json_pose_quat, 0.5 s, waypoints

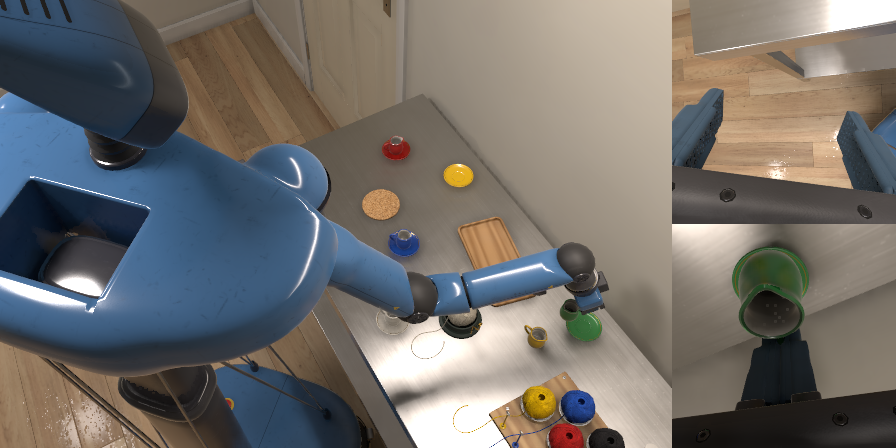R 367 -748 97, 18 -33 -93, 88 47 1, 4. L 430 128 92, 48 -15 -86, -80 -49 -35, 94. Base. Camera -443 -531 1441, 52 24 -82, 33 -94 -6
{"right": {"position": [0.367, -0.748, 0.097], "rotation": [0.165, 0.504, 0.843, -0.095], "gripper": 0.004}, "left": {"position": [0.430, 0.128, 0.092], "rotation": [0.060, -0.825, 0.502, -0.253], "gripper": 0.094}, "base": [0.000, 0.000, 0.000]}

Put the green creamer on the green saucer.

{"right": {"position": [0.368, -0.747, 0.098], "rotation": [0.164, 0.503, 0.843, -0.096], "gripper": 0.000}, "left": {"position": [0.431, 0.129, 0.091], "rotation": [0.059, -0.825, 0.502, -0.253]}, "base": [-0.007, -0.009, 0.000]}
